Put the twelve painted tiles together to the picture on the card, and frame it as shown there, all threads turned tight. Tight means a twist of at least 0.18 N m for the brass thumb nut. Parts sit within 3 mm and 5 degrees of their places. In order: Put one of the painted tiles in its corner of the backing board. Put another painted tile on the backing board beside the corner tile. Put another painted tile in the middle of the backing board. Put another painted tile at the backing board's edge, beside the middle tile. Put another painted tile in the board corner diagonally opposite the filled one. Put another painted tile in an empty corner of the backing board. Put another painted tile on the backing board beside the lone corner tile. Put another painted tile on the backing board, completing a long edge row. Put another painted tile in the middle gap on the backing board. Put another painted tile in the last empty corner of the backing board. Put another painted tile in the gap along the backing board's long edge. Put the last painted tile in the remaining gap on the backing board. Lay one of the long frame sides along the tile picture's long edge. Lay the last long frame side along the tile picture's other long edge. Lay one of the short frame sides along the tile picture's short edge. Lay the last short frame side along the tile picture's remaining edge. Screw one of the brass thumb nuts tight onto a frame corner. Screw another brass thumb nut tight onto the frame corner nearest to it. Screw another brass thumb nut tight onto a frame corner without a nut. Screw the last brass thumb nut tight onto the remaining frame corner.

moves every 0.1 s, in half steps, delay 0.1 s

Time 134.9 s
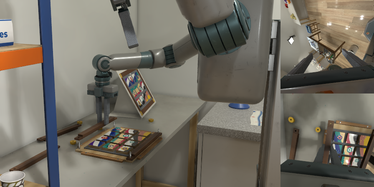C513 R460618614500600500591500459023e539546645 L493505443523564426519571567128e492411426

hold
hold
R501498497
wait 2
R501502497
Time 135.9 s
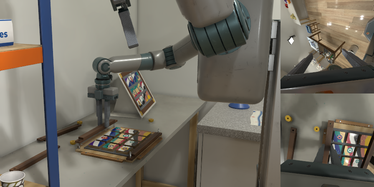C513 R460621614500600500591500459023e539547645 L493505443523564426519571567128e492411426

R501528497
R499526498
R499522498
R499518498
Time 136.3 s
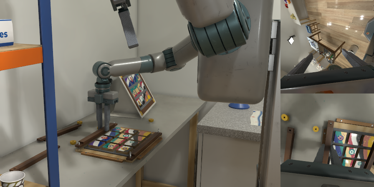C513 R460626614500600500591500459023e539549644 L493505443523564426519571567128e492411426

R499514498
R501508497
hold
hold
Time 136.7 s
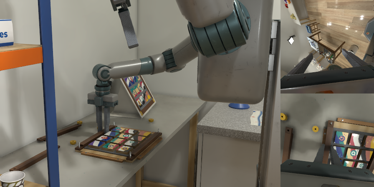C513 R459628614500600500591500459023e539550643 L493505443523564426519571567128e492411426

R501500497500500500510
R501500497500500500504
hold
hold
R501492497
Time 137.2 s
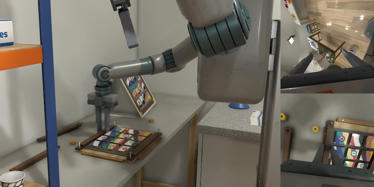C513 R459628614500600500591500459027e539550643 L493505443523564426519571567128e492411426

R501472497
R497450492
R477440470
R452444438
